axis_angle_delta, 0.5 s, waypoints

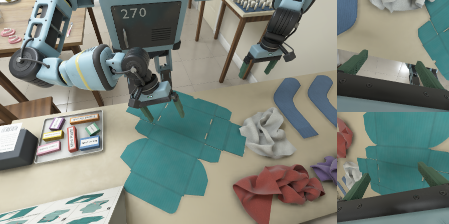R 470 -9 138, 32 34 -88, -33 -84 -44, 110. L 350 395 160, 0 0 -100, 0 -100 0, 110. Base. Camera 805 -91 627, -57 16 -80, 23 97 2

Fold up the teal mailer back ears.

right position: -6.9 -6.5 -1.1; rotation: -0.52 0.71 -0.48 26.8
left position: 0.0 0.0 0.0
base: 0.0 0.0 0.0
